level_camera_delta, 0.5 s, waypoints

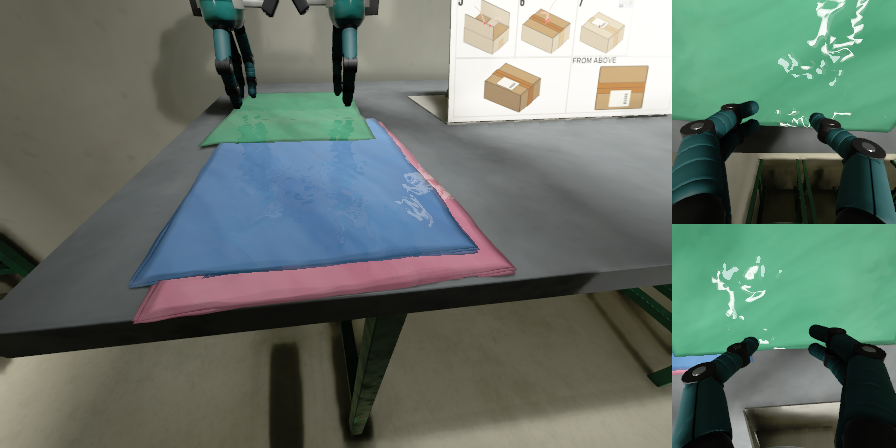R 17 93 481, 0 100 1, -7 -1 100, 56, tips 0 -37 146, 12 35 147, -12 36 147. L -168 94 470, -1 100 0, 8 0 -100, 56, tips 0 37 146, 12 -35 146, -12 -36 146. Base. Head -7 40. Camera 130, 0 65 76, 100 0 0

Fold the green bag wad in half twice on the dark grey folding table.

R499521497500500500499t500501500i500500500m500500500 L500521499500501500501t500500500i500500500m500500500 B500500500 E501500
